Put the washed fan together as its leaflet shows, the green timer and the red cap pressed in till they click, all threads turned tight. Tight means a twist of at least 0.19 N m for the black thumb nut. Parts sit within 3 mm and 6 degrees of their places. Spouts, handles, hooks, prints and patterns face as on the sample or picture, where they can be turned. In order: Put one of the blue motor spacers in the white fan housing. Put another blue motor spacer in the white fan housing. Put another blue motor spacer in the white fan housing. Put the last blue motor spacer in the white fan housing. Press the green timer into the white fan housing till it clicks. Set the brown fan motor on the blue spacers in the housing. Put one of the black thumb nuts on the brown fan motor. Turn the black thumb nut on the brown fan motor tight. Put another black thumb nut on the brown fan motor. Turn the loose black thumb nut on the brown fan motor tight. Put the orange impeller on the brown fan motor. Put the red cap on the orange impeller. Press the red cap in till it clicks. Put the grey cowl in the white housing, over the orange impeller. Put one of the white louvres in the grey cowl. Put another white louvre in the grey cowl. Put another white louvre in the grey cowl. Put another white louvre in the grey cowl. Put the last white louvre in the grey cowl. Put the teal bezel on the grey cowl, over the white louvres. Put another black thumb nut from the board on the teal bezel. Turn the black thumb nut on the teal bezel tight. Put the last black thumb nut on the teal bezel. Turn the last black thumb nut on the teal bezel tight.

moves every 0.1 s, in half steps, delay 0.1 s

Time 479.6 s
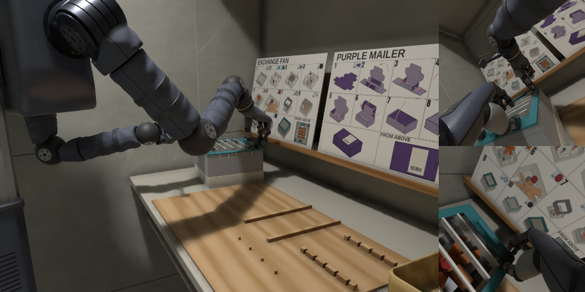C513 R528564539500600499577500564023t514528624i524567625m506567626r491540563l479539557e484541451 L488563533563569537441573465011t515471624i515434625m506456574r490460566l479460559e364560511

R504502501502390501500r500500502l500500502
R504502501501392502500t500499500
R504502501501394502500
R501502502501398502500t500505500i499495500m500495500r499500502l500500501
R501500502502416501500l500500501
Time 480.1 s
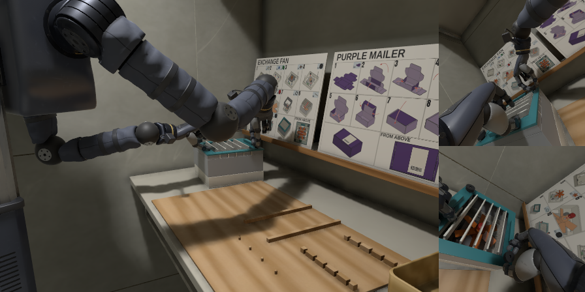C513 R528564538501600499486501599026t514526624i524567625m506568625r491540565l479539559e497530447 L488563533563569537441573465011t515471624i515434625m506456574r490460566l479460559e364560511

R501500502502446501500t500505500i500495500m500495500
R501500502500496500500t500501500i500499500m500499500
R502502501500542500500t500506498i500498499m500498499r500500499l500500499
R501504498500576500500t501512497i499496499m500496498r500500497l500500497e479554452
R500502500500596500500t502514496i499494498m500494497l501500497
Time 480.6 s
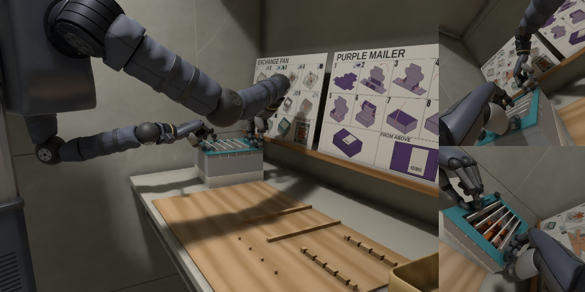C513 R528564539500600500461500592020t514529625i524564625m506564626r490540566l479539560e499526452 L488563533563569536441573465011t515471624i515434625m506456574r490460566l479460559e364560511

R501502502500604500500m500493497r500500497
R501502502500606500500i499493498m500492497r500500497l501501497e459546490
R499502502500610500500
R501502502500614500500t502511497i499494499m500493498l500500498 Lt498519502
R501500502500598500500t501505499i499497499m500497499l500499500
